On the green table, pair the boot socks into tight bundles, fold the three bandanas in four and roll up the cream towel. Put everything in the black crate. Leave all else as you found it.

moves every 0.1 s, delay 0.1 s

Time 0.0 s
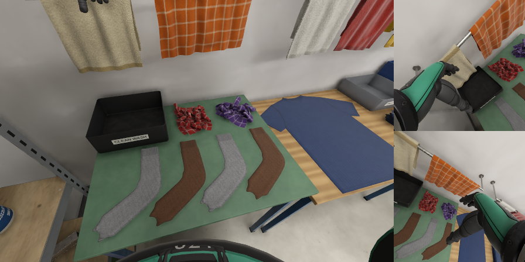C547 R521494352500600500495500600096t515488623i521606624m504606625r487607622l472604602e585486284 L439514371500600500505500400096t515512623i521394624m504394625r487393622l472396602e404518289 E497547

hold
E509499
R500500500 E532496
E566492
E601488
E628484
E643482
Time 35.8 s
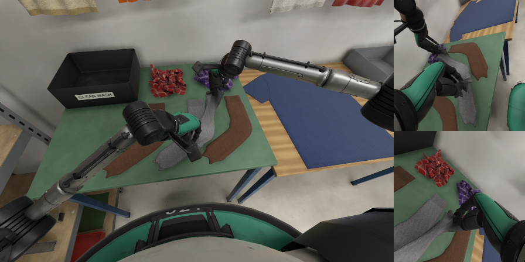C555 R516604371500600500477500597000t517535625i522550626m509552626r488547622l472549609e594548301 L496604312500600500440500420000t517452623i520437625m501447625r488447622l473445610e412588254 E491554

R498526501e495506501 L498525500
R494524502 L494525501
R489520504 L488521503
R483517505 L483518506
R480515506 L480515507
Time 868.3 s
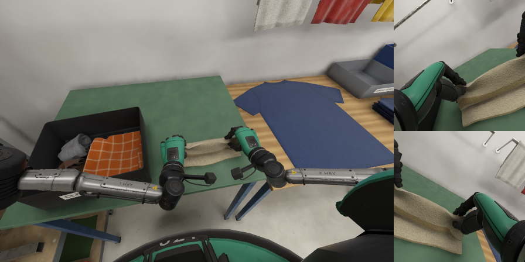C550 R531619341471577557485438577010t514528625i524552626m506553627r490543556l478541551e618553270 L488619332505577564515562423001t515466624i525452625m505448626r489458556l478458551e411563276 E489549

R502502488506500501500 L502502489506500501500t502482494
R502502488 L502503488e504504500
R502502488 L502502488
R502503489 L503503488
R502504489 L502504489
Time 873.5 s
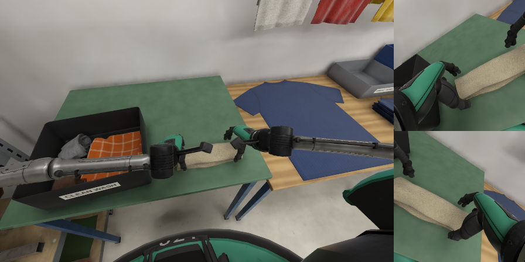C550 R532620332482598501480496598080t515499624i524594625m506595625r490540566l478539559e620545272 L488620323516598508519505402080t515501624i523405626m506406625r491460566l479461560e403560273 E489549

R500500502499500500500
hold
hold
hold
hold
R499501501t500495500i500505500m500505500 L500502501t500505500i500495500m500495500
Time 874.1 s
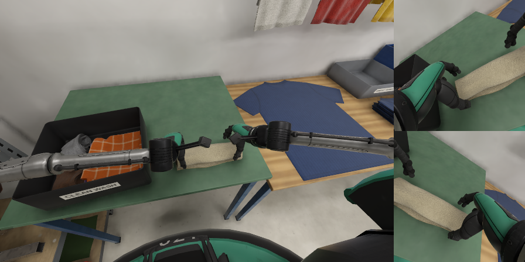C550 R532620333482598498480498598080t515499624i524594625m506595625r490540566l478539559e619546273 L488620324517598505519502402080t515501624i523405626m506406625r491460566l479461560e403558273 E489549

R499503502 L500503502
R498505503 L501506503
R498507503500501500500 L501507503501500500500
R498508503 L501509503
R499509503 L500509503
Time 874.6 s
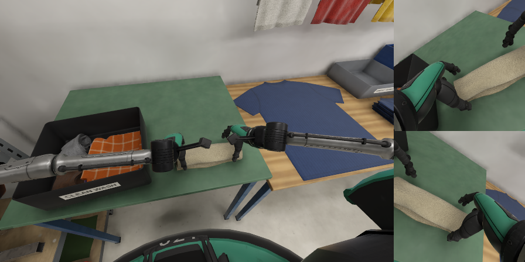C550 R531622334482598498481498598090t515494624i524599625m506599625r490540566l478539559e618547274 L488622325517598506520502402090t515506624i523400626m506401625r491460566l479461560e403559273 E489549

R499510502 L500510502
R500510501 L499511501
R500510501 L499511501
R500510500 L500510501
R500510500e498502503 L500509500
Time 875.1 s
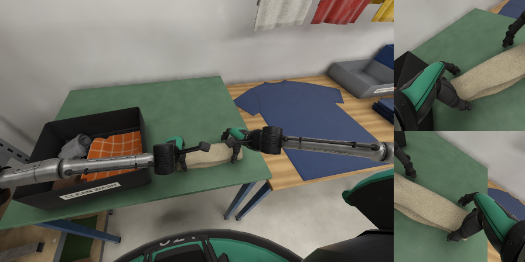C550 R531627335482598498481498598090t515494624i524599625m506599625r490540566l478539559e617550275 L488628326517598506519503402090t515506624i523400626m506401625r491460566l479461560e404562273 E489549

R500508500 L500508500
R500506501 L500506500
R500504500 L500504500
R500502500
hold
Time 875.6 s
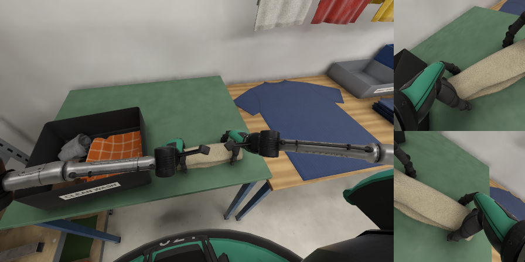C550 R531631335482598499481498598090t515494624i524599625m506599625r490540566l478539559e616551276 L488631326517598506519503402090t515506624i523400626m506401625r491460566l479461560e405563272 E489549

L500500500
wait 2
Rt500506500i500494500m500495500 Lt500494500i500505500m500506500
Rt500512500i500489500m500489500 Lt500488500i500510500m500511500
Rt500512500i500488500m500488500 Lt500488500i500511500m500512500
Rt500511500i500488500m500488500 Lt500488500i500510500m500512500
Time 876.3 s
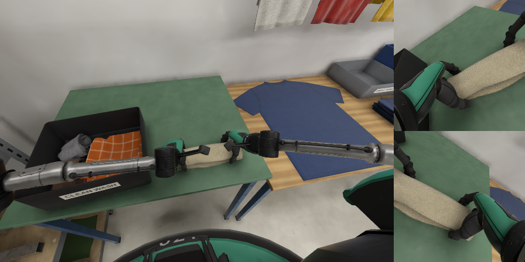C550 R531631335482598499481498598074t515503625i524591625m506592625r490540566l478539559e616551276 L488631326517598506520503402074t515497624i523408626m506409625r491460566l479461560e405563272 E489549

Rt500511500i500488500m500488500 Lt500488500i500511500m500512500
Rt500511500i500488500m500488500 Lt500488500i500510500m500512500
Rt500510500i500488500m500488500 Lt500490500i500511500m500512500
Rt500510500i500488500m500488500 Lt500491500i500512500m500512500
Rt500510500i500488500m500488500 Lt500491500i500513500m500512500
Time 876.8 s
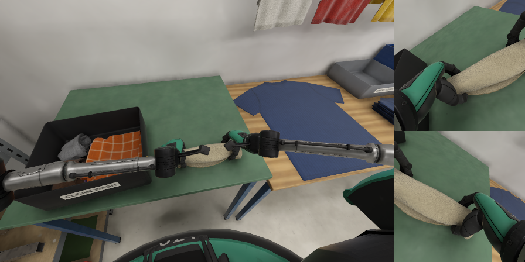C550 R531631335482598499481498598042t515517625i524573626m506574626r490540566l478539559e616551276 L488631326517598506520503402041t515481624i523424626m506427625r491460566l479461560e405563272 E489549

Rt500510500i500494500m500494500 Lt500490500i500507500m500505500
Rt500504500i500498500m500499500 Lt500494500i500507500m500505500
Rt500506499i499495499m500496499 Lt500496499i500505499m500504499l500500499
Rt501511497i499492498m500492497r500500497l501501498 Lt500492498i500508498m500507498r500500497l500500498
Rt501513497i499491498m499491497 Lt501487497i499509498m500508498l501500497
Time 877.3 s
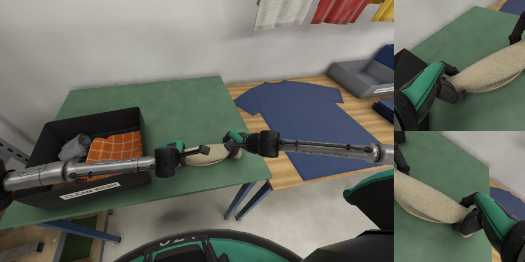C550 R531631335482598499481498598026t515524625i524565626m507566626r490540566l478539559e616551276 L488631326517598506520503402024t515475625i524436626m506436625r491460566l479461559e405563272 E489549

Rt500512497r500500497l501501497 Lm500507498r500500497
Rt500509498r500500497 Lr500500497l501500497
Ri499495499m500496499l500500498 Lm499505498
Rt500509498r500500497l500500498 Lt500493498m499504499r499500497l500500498
Rm500495499r500500497l500500498 Lt500495499i500503499r499500497l500500498
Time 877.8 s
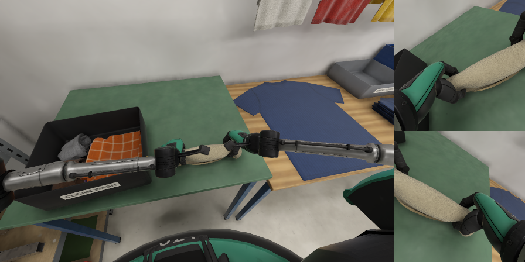C550 R531631335482598499481498598017t516529624i523561625m506561624r490540561l479540556e616551276 L488631326517598506520503402017t516471624i523439625m506440625r491460561l480461555e405563272 E489549

Ri499494499l500501498 Lt500496499m500503499r500499498l500499499
Rr500501498l500501498 Lt500497499m500502499r500498499
Rt499508498i500495499l500501498 Li500502500r500499501l500499501
Rt499506499i500496499m500497499l500501498 Lt500497500m500502500r500500502l500500502
Rt499504499i500497499r499502499l500500499 Lt500497500r500500503l500500502
Rt499503500m500498500r499501501l500499501 Lm500502500l500500502
Ri500498500r500500502l501499502 Lr500500502l500500502
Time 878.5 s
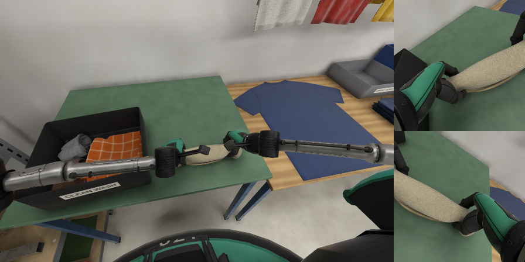C550 R531631335482598499481498598017t516528624i524560626m506560625r490541557l478542552e616551276 L488631326517598506520503402019t515474625i524439626m506440626r490459561l479460555e405563272 E489549

Rt499503500m500499500r500499503l501499503
Rr500499503l501499503 Lr500500502
Rm500498499r500500503l500499503
Rr500500503 Ll500501501
Rl500500502
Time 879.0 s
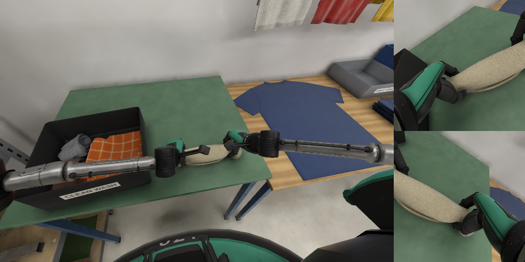C550 R531631335482598499481498598019t516526625i524560626m506561626r490541561l479540556e616551276 L488631326517598506520503402019t515474625i524439626m506439626r490459564l478460557e405563272 E489549

Rm500498500
Rr500500501
hold
Rl500500501
Rr500499501
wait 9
Lr500501501
hold
hold
Rt499508498i499495498m500496498 Lt500493499i499504499m500504499r500500499
Rt499509498m500495498r500501498l501500498 Lt500492498m500504498r500500497l501499498
Rr500500497 Lt500492498i499504499m500504498
Rl501500498 Lt500492498r500500497l501499497
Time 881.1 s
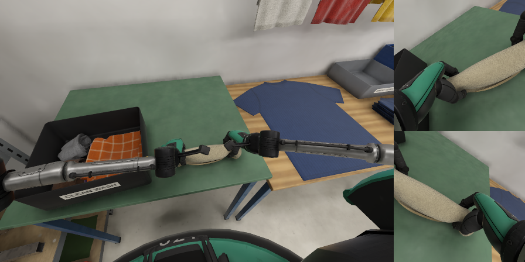C550 R531631335482598499481498598017t516527625i524559626m506560625r490540564l479539558e616551276 L488631326517598506520503402018t515473625i524440626m506440626r490460564l478461558e405563272 E489549

Rr500500497l500500498 Lr500500497
Ll500500498
Rr500501498l500501498 Lr499499498l500499498
hold
Rr500501499
Lr500499499
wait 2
R500498500 L500497500
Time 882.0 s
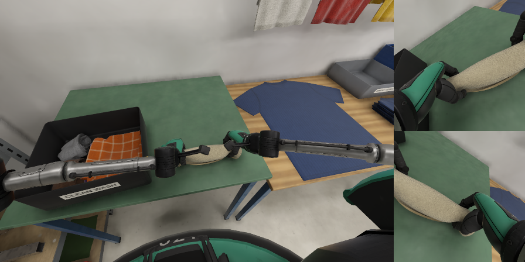C550 R531631335482598499481498598017t516527625i524559625m507559625r490541559l479541554e616551276 L488631326517598506520503402017t515472624i524440626m506440625r490459559l479459553e405563272 E489549

R500495500 L500495500e498495502
R500491500501499500500 L500491500
R501488500 L500489500500501500500
R501487499 L500486500
R500486499 L499485500
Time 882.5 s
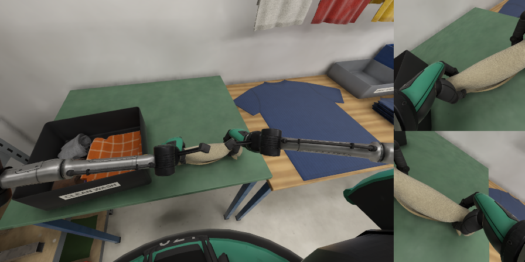C550 R531628335482598499480497598016t516528624i524559625m507559625r490541559l479541554e617550275 L488628326517598506519503402017t515472624i524440626m506440625r490458559l479459553e405562273 E489549

R499486500 L499485499
R499485501 L499486500
R499485501 L498486500
R498485500 L498485500
R498486500 L498485500e497491502
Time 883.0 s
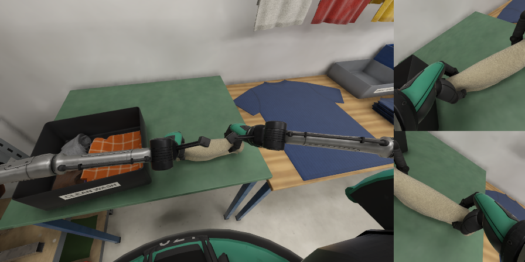C550 R531621335482598499480497598016t516528624i524559625m507559625r490541559l479541554e618547275 L488621326517598506519503402017t515472624i524440626m506440625r490458559l479459553e403559273 E489549

R498486500 L498486500e497490502
R497485500 L497486501
R497485500 L497486500
R497488501 L497487501
R497489501 L497488500
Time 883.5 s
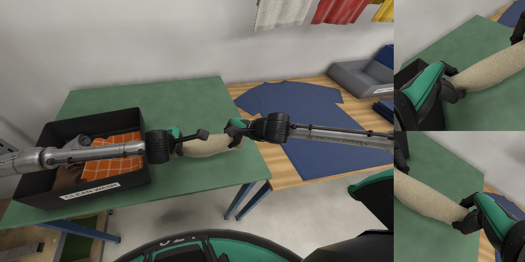C550 R530614335482598499480497598016t516528624i524559625m507559625r490541559l479541554e618545275 L486614327517598506519503402017t515472624i524440626m506440625r490458559l479459553e401555273 E489549

R497491501 L497492500
R498493500 L498494500
hold
hold
hold
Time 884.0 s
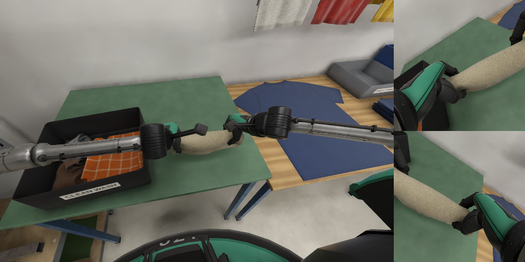C550 R528610335482598499480497598016t516528624i524559625m507559625r490541559l479541554e618544275 L485610327517598506519503402017t515472624i524440626m506440625r490458559l479459553e400554273 E489549

R498494499500500501500 L497493499500500499500
R495486499499500502500 L494486499500500498500
R491478498499500503500 L490478498501500497500
R487473497499500504500 L487473497501500497500
R481471496 L481471496501500497500e479483486
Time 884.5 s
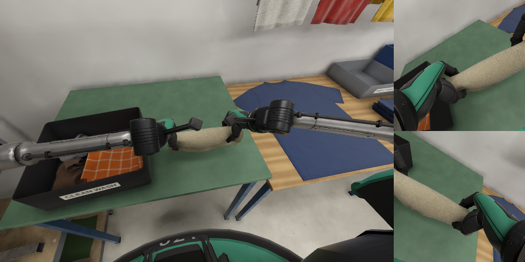C550 R526604335479598498480497598016t516528624i524559625m507559625r490541559l479541554e618543275 L483604326520598507519503402017t515472624i524440626m506440625r490458559l479459553e397552271 E489549

R476474496499500503500 L475474496500499497500e477482481
R469481497 L469481496e476485476
R464488498500500500500e477515529 L465488496499499500500e476488472
R461494498501499498500e471518533 L462494496499499502500e478490471
R460495499501499497500e467517532 L462495497499499502500e479490471
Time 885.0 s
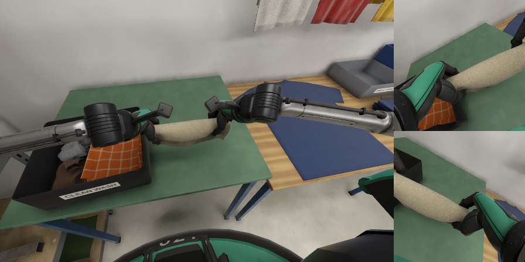C550 R511594333476597497480498598016t516528624i524559625m507559625r490541559l479541554e612547284 L469594324522597507521502402017t515472624i524440626m506440625r490458559l479459553e386544261 E489549

R461497498501499498500e464517530 L462497497499499502500e482490470
R461497498501498498500e463514528 L462497497500499502500e485490468
R461498498501498498500 L462498496500498502500
R461497499501498498500 L462497496500498502500
R461499498 L462499495499499502500
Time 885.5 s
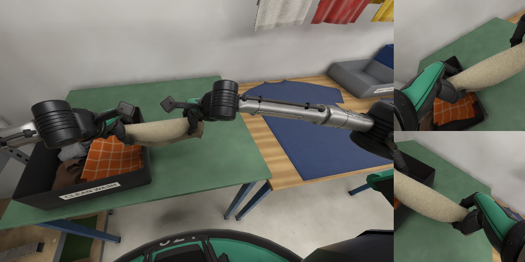C550 R492592332480598498478497597016t516528624i524559625m507559625r490541559l479541554e594555299 L449592323519598507523503403017t515472624i524440626m506440625r490458559l479459553e377539245 E489549

R461499497500499499500 L462499494499499501500
R461499496500499500500 L462499493
R462500494e463503513 L462500492500498501500
R463500492501499500500 L463500490
R463500490501498500500 L464501488500499500500
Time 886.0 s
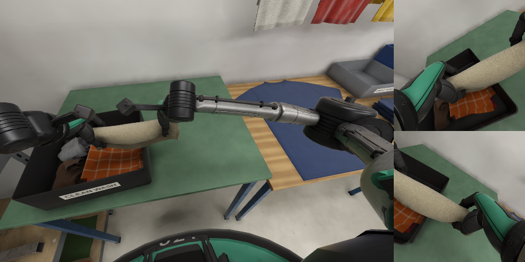C550 R472592330482598498476498597016t516528624i524559625m507559625r490541559l479541554e575559307 L430592319517598507525502403017t514472624i524440626m506440625r490458559l479459553e373535228 E489549

R463500489 L463500487500499500500
R463501488 L463501486
R463501488500499500500e464500502 L464501486500499500500
R464502488e465499500 L464502487500498500500
R464504490500498501500e466500498 L464505488
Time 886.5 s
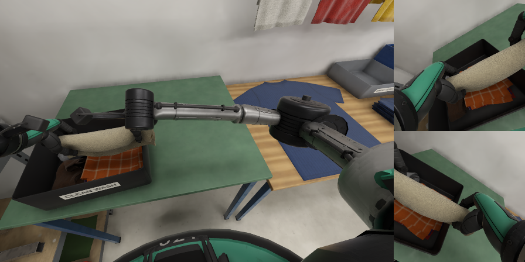C550 R453593324482598497474498596016t517528624i524559625m507559625r490541559l479541554e555560310 L411593313517598507526502404017t514472624i524440626m506440625r490458559l479459553e373531211 E489549

R466508491e468503496 L465509489
R471513492e473504495 L470513491
R477516494 L477516493
R484515496 L484514496500499500500
R489511497 L489511497
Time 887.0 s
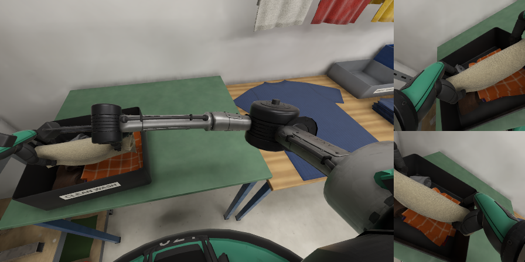C550 R438599320482598497473498596016t517528624i524559625m507559625r490541559l479541554e541561308 L396599308517598507527502404017t514472624i524440626m506440625r490458559l479459553e375528202 E489549

R495506499 L494505498
hold
hold
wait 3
L501499501
hold
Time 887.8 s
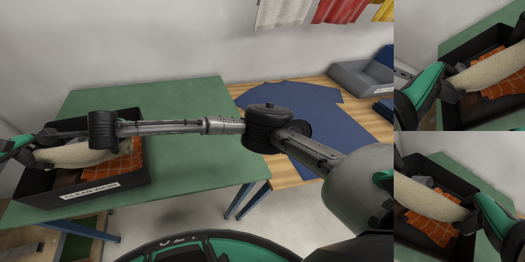C550 R436601320481598497473498596016t517528624i524559625m507559625r490541559l479541554e538563307 L394601307517598507528502404017t514472624i524440626m506440625r490458559l479459553e375528201 E489549

hold
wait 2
R500501500 L500501499
R500503500 L500503499
R500505500 L500505500
R500505499 L500506500
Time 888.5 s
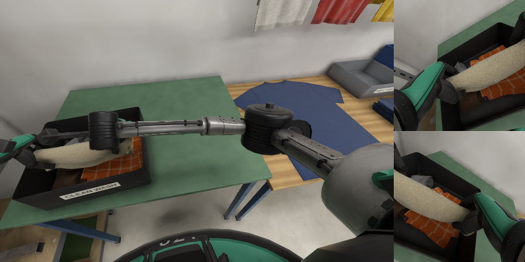C550 R436602320481598497473498596016t517528624i524559625m507559625r490541559l479541554e538563307 L394602308517598507528502404017t514472624i524440626m506440625r490458559l479459553e375528201 E489549

R500506500500499499500 L500506500
R500506500 L501506500
R501506500 L501506500
R501505500 L500506500
R501505500 L500505500501500500500
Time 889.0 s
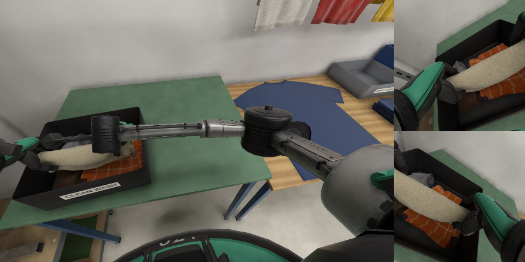C550 R436605320482598497472498596016t517528624i524559625m507559625r490541559l479541554e538564306 L394605308517598507528502404017t514472624i524440626m506440625r490458559l479459553e375529202 E489549

R500506500 L500505500
R500506500 L500506500
R500506500 L500506500
R500505500 L500506500
R500505500 L500505500
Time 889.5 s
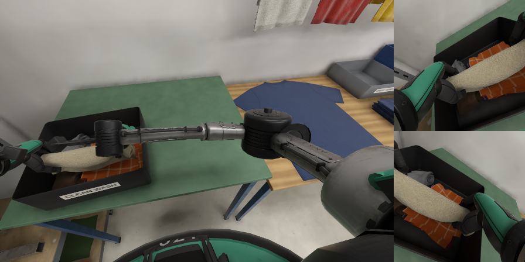C550 R436608320482598497472498596016t517528624i524559625m507559625r490541559l479541554e538565305 L394608308517598508528503404017t514472624i524440626m506440625r490458559l479459553e374529203 E489549

R500505500 L500506500
R501506500 L500506500
R501506500 L500506500
R500506501 L500505500
R500506501 L500505500
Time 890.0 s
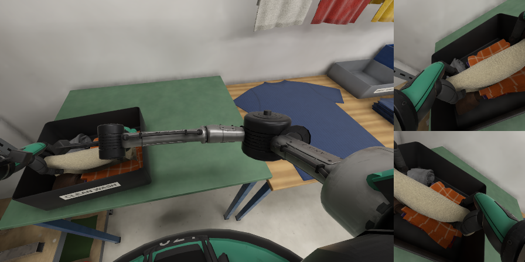C550 R436611320482598497472498596016t517528624i524559625m507559625r490541559l479541554e538566305 L394611308517598508528503404017t514472624i524440626m506440625r490458559l479459553e374530205 E489549

R500506500 L500505500
R501505500e500499501 L500506500
R500505501 L500506500
R500505501 L500506501
R500506500 L500505501
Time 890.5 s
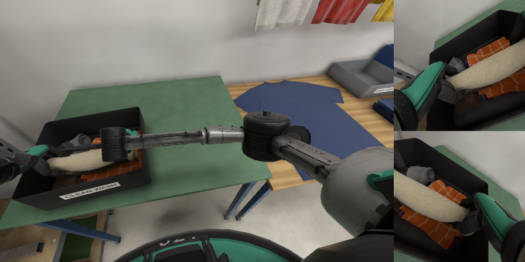C550 R436614320482598497472498596016t517528624i524559625m507559625r490541559l479541554e538567305 L394614308517598508528503404017t514472624i524440626m506440625r490458559l479459553e374530206 E489549

R500506501 L500505501
R500506501 L500505501
R500505501 L499506501
R500505502 L499506502
R500505502 L500505502
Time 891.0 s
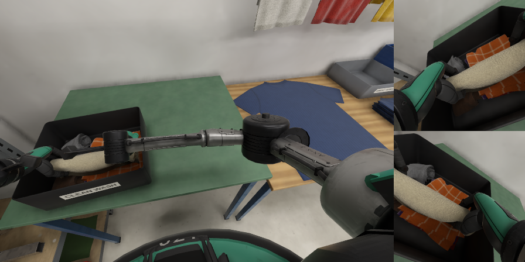C550 R436617321482598497472498596016t517528624i524559625m507559625r490541559l479541554e538568304 L394617308517598508528503404017t514472624i524440626m506440625r490458559l479459553e374531208 E489549

R500505502 L500505502
R500505502 L499505502
R499505503 L499505502
R499505503 L499505503
R499505503 L499505503
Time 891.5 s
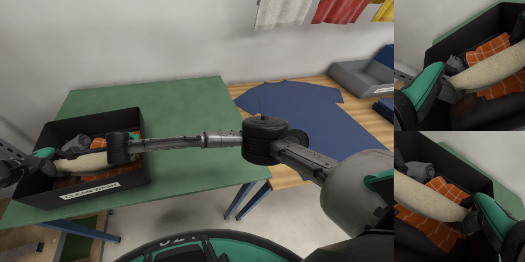C550 R436620322482598497472498596016t517528624i524559625m507559625r490541559l479541554e538569303 L394620310517598508528503404017t514472624i524440626m506440625r490458559l479459553e373533210 E489549

R500504503 L499504503
R500503502 L500502502
hold
L500500500
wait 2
R500498500501500500500t499506498i499497499m500498499 L500499500t501494499m500503499
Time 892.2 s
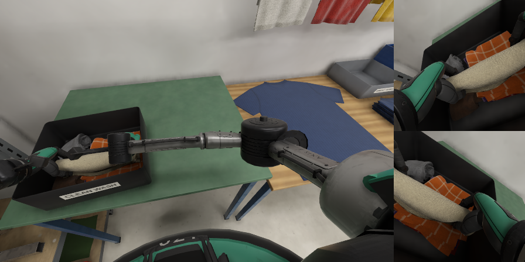C550 R435622323482598497472498596016t517528624i524559625m507559625r490541559l479541554e537569303 L394622311517598508528503404017t514472624i524440626m506440625r490458559l479459553e373533211 E489549

R500497501t498496501i500508502m500509502r500500502l500500501 L499498500500501500500t501504501i501493501m500492501r500500502l501500502
R500497500t498479501i501526502m500526502l501498503 L499496500t501521502i501475502m500474502r500500504l500500502
R501496500t498470500i500530501m500530501r500499506l501498504 L500496500t501530500i500466500m500466500r500501503l501502504
R501496500t500473499i500529498m500528498 L501496500t500527499i499471498m500472499r500500502
R501496500t500486499i499516498r500499504l500500502 L500496500t500514498i499485498m500485498r500500502l500502503
